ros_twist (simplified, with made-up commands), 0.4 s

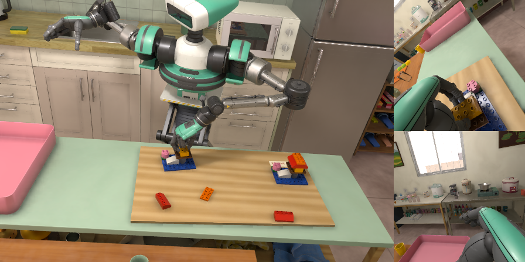R 388 -426 1225, 77 -11 -63, 6 -97 24, 96, tips 15 -12 123, 21 106 124, 4 106 125, -13 107 122, -28 104 102. L 422 65 889, -1 0 -100, -45 89 1, 26, tips 16 -25 124, 24 -65 126, 7 -65 125, -10 -43 56, -22 -41 51. Base. Camera 1468 273 1677, -83 -13 -55, -21 97 10

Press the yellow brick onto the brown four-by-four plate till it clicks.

right_twist: {linear: {x: 0.000, y: 0.000, z: 0.000}, angular: {x: 0.00, y: 0.00, z: 0.00}}
right_gripper: {position: 0.096}
right_thumb: {thumb_x: 0.000, thumb_y: 0.000, thumb_z: 0.000}
right_index: {index_x: 0.000, index_y: 0.000, index_z: 0.000}
right_middle: {middle_x: 0.000, middle_y: 0.000, middle_z: 0.000}
right_ring: {ring_x: 0.000, ring_y: 0.000, ring_z: 0.000}
right_little: {little_x: 0.000, little_y: 0.000, little_z: 0.000}
left_twist: {linear: {x: -0.001, y: 0.000, z: -0.011}, angular: {x: 0.00, y: 0.00, z: 0.00}}
left_gripper: {position: 0.011}
left_thumb: {thumb_x: 0.000, thumb_y: 0.000, thumb_z: 0.000}
left_index: {index_x: 0.000, index_y: 0.000, index_z: 0.000}
left_middle: {middle_x: 0.000, middle_y: 0.000, middle_z: 0.000}
left_ring: {ring_x: 0.000, ring_y: 0.000, ring_z: 0.000}
left_little: {little_x: 0.000, little_y: 0.000, little_z: 0.000}
cmd_vel: {linear: {x: 0.000, y: 0.000}, angular: {z: 0.000}}
